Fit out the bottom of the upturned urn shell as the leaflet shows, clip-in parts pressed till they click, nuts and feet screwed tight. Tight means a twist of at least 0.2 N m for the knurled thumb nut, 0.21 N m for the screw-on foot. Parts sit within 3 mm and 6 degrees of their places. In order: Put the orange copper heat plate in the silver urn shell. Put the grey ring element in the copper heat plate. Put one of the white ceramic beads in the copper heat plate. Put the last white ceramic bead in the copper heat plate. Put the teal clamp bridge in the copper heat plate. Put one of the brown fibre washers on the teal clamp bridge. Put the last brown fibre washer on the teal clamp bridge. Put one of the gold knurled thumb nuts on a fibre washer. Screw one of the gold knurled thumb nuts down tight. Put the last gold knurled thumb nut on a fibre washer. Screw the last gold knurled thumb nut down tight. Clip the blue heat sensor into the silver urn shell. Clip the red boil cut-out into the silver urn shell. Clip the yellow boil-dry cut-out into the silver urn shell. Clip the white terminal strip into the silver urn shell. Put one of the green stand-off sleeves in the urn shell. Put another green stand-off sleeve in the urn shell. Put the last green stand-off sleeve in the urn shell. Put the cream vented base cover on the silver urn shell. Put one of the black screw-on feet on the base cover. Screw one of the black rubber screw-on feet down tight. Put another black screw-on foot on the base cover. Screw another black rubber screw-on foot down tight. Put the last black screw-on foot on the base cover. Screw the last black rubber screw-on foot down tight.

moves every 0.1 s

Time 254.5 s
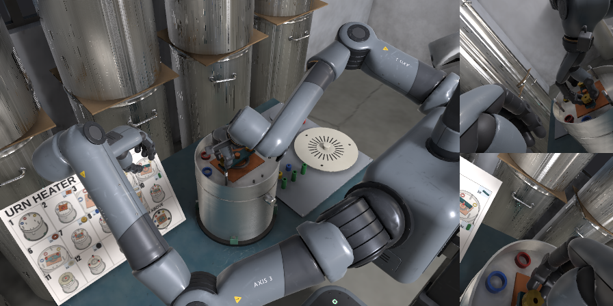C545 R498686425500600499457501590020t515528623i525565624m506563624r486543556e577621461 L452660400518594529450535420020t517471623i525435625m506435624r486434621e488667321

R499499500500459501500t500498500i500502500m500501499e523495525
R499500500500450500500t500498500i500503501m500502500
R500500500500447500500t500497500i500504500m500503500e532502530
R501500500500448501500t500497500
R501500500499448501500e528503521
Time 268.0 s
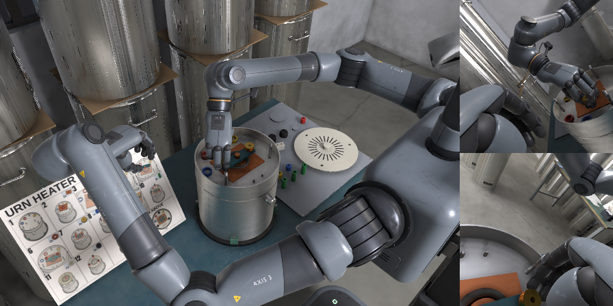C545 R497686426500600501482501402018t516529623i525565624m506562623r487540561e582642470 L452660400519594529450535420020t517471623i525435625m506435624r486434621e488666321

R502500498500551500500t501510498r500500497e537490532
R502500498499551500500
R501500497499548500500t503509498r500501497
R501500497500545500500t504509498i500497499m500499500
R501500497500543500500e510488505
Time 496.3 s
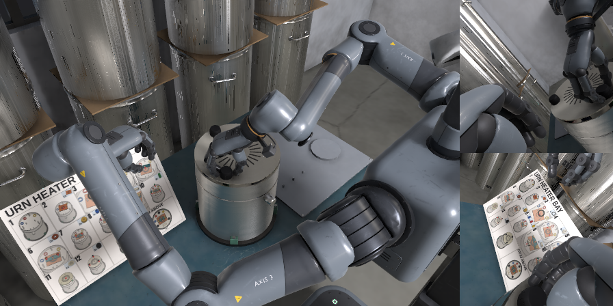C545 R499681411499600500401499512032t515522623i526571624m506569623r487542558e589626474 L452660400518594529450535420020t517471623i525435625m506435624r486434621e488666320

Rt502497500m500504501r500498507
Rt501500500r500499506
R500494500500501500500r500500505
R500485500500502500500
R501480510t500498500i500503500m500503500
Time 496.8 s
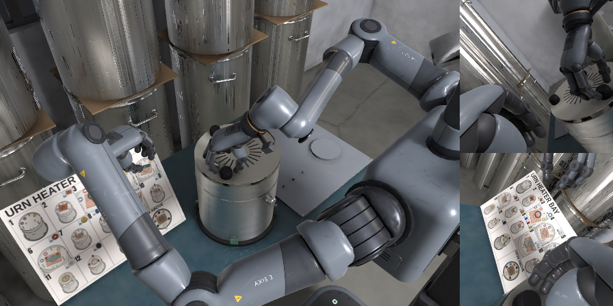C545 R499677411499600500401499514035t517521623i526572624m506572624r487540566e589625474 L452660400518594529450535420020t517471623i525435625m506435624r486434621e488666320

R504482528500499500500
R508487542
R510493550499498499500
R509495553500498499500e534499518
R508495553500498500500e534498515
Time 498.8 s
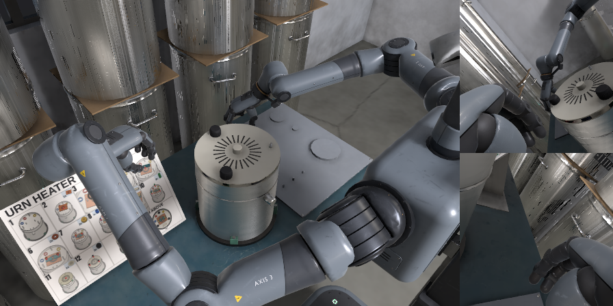C545 R511720497500600499400500500040t517519623i526575624m506575624r487540566e622646489 L452660400518594529450535420020t517471623i525435625m506435624r486434621e488666320

R502546521e489520496
R501538517501499500500
R501525512501499500500
R501514507
R500505503
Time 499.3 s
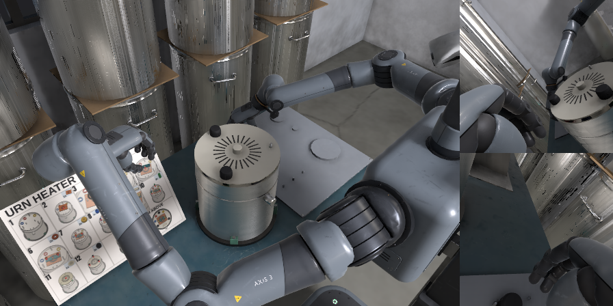C545 R512735504500600500400500498040t517519623i526575624m506575624r487540566e618654487 L452660400518594529450535420020t517471623i525435625m506435624r486434621e488666320

hold
hold
R498506497
R496513494
R496519494
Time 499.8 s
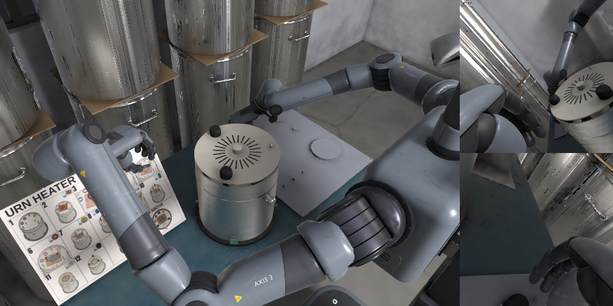C545 R511739502500600500400500498040t517519623i526575624m506575624r487540566e616656487 L452660400518594529450535420020t517471623i525435625m506435624r486434621e488666321

R497521496
R499520498
R500515499
R500507500
hold
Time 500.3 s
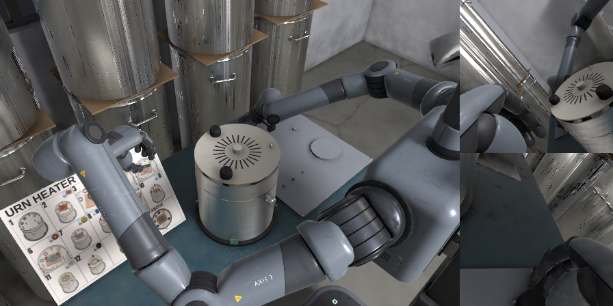C545 R510747501500600500400500498040t517519623i526575624m506575624r487540566e614661484 L452660400518594529450535420020t517471623i525435625m506435624r486434621e488666321

hold
Rt500503500i500499500m500498500
Rt500505500i500496500m500496500
Rm500496500
Rt500504500i500496500m500496500
Rt500503500i500497500m500496500
Rt500503500i500497500m500496500
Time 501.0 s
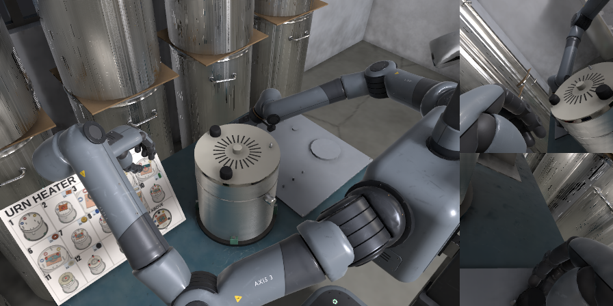C545 R510747501500600500400500498029t517524623i526570624m506570624r487540566e614661484 L452660400518594529450535420020t517471623i525435625m506435624r486434621e488666321

Rt500503500i500497500m500496500
Rt500498500i500497500m500501500
Ri500497500m500501500
Rt500503499i500501500m500498499
Rt501510499i500498500m500495499r500500498
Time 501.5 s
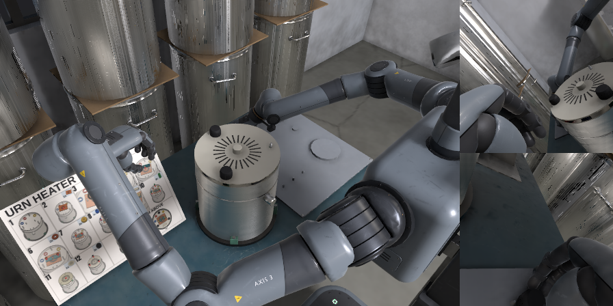C545 R510747501500600500400500498029t517523623i525568624m506569624r487540566e614661484 L452660400518594529450535420020t517471623i525435625m506435624r486434621e488666321

Rr500500497
Rt500506499
Rt500507498i500497499r500500497
Rt500508498i500496499m500494498r500500497
Rt501509498
Rt501511498i500495499m500493498r500500497
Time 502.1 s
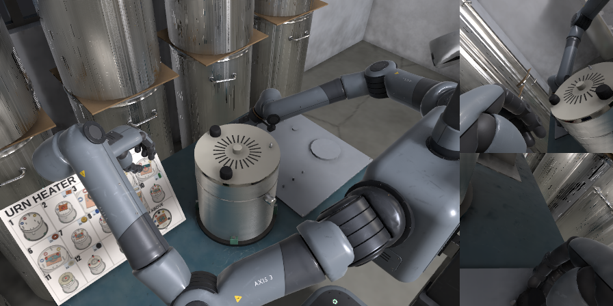C545 R510747501500600500400500498025t517526623i525568624m506568624r487540561e614661484 L452660400518594529450535420020t517471623i525435625m506435624r486434621e488666321

R500498500
R500491500r500501497
R500480499t501512497i500495499
R500469496500497500500m500493498r500501498e506480507
R500460492500494500500r500501498
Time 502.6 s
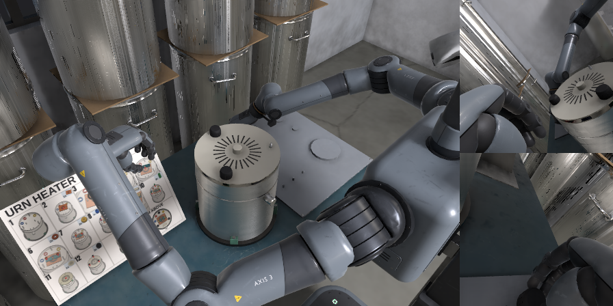C545 R510739500500600500400500496025t517526623i525567624m506567625r487541558e616657486 L452660400518594529450535420020t517471623i525435625m506435624r486434621e488666321

R499454486500490500500t501513497i500494499
R499452482500487500500t501515496i499493498m500492497r500501499
R499452480499485500500
R499452479499484499500
R499452480499485499500e500480501
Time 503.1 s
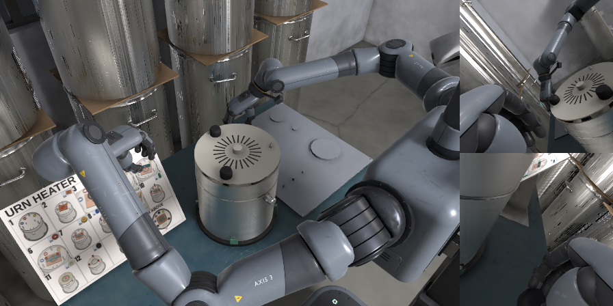C545 R510713491500600500404500472024t516526623i525567624m506567624r486543556e619646489 L452660400518594529450535420020t517471623i525435625m506435624r486434621e488666321

R498451479499485500500e497479500 Le500498499
R498452479500485500500
R499452479500485499500
R501453478499484499500
R503454475499483500500
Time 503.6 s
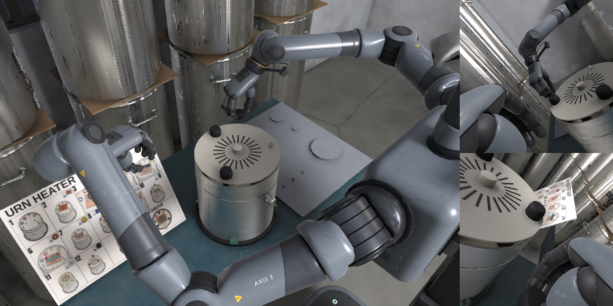C545 R509687480500600501416500446024t516526623i525567624m506567624r486543556e617636489 L452660400518594529450535420020t517471623i525435625m506435624r486434621e488666320

R507460470499483500500e495485498
R512466465499482499500e498485498
R517476461500483499500e502489499
R521484457500483500500
R525492455499483499500
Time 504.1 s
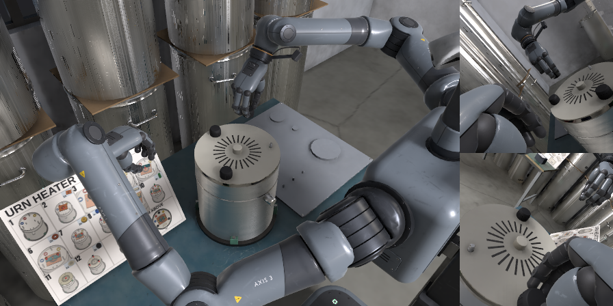C545 R517671460499600501438500422024t516526623i525567624m506567624r486543556e618630488 L452660400519594529450535420020t517471623i525435625m506435624r486434621e488666320

R527497456499485499500
R526501458499486499500e508500502
R523501462499487500500e504499501
R516506474499491500500e503502501
R508511487499495499500
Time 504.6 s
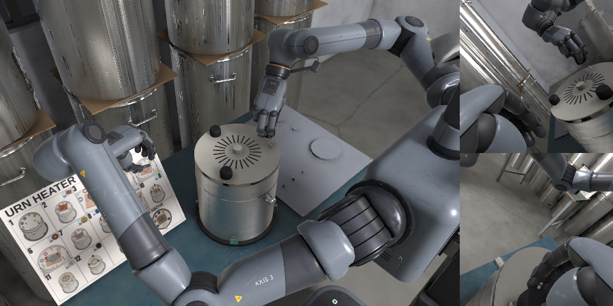C545 R529671439499600500458500409024t516526623i525567624m506567624r486543556e621630489 L452660400518594529450535420020t517471623i525435625m506435624r486434621e488666320

R503508496
R501503499
hold
hold
R500501500
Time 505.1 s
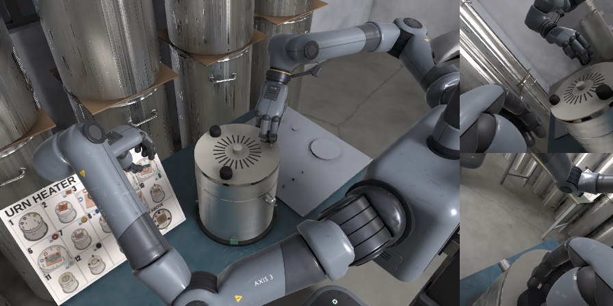C545 R530673438500600500460500408024t516526623i525567624m506567624r486543556e621631489 L452660400518594529450535420020t517471623i525435625m506435624r486434621e488666320

R500503500498500501500
R501505501496500502500
R501505501
R501506500
R501506499499500500500
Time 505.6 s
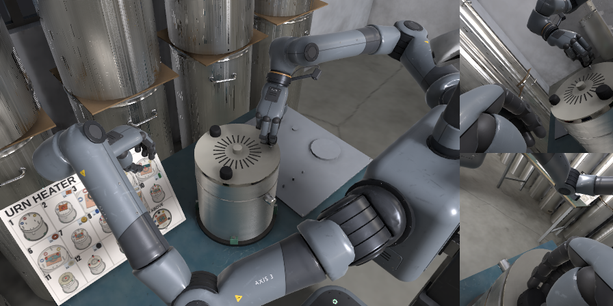C545 R530676438498600496460496408024t516526623i525567624m506567624r486543556e623633490 L452660400518594529450535420020t517471623i525435625m506435624r486434621e488666320

R500505499
R500505500
R500506500
R500508501
R500499501
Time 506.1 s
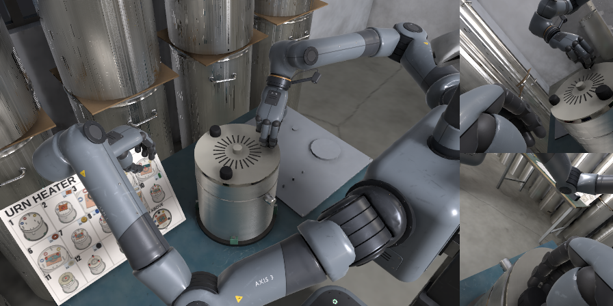C545 R530678438498600495460495408023t516527623i525567624m506566624r486543556e623635490 L452660400518594529450535420020t517471623i525435625m506435624r486434621e488665320

hold
hold
hold
Rt503514496
hold
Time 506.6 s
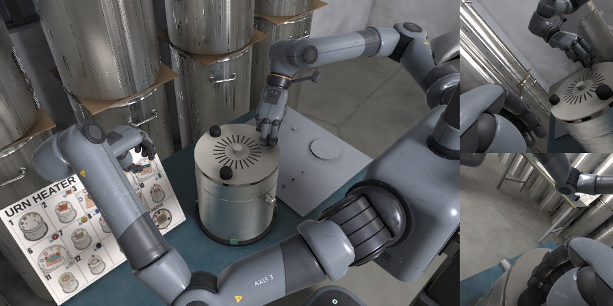C545 R530677438498600495460495409023t516527623i525567624m506566624r486543556e623635490 L452660400518594529450535420020t517471623i525435625m506435624r486434621e488666320

R500501500t503510498i500495499m500496499
R500504500t502509498
R500505500
R501505500t501510498
R500504500
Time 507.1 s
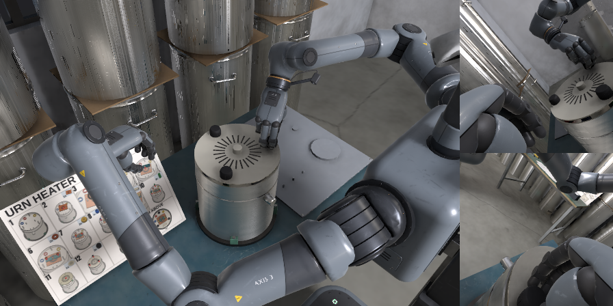C545 R530679438498600495460495408023t518527623i525568624m506566624r486543556e623636490 L452660400518594529450535420020t517471623i525435625m506435624r486434621e488666320

R500502500
hold
hold
R500501499503507499500
R500502499505516498500
